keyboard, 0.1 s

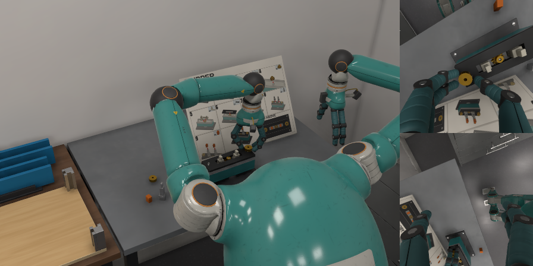R 415 873 1275, 0 100 -1, 20 -1 -98, 126, tips 0 -75 146, 12 74 147, -12 74 147. L 161 956 1293, -1 100 0, -100 -1 3, 27, tips 0 23 146, 12 -21 147, -12 -21 147. Base. Camera 1060, 0 57 82, 100 0 0

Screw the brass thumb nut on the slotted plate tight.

L> a1 f1 q3
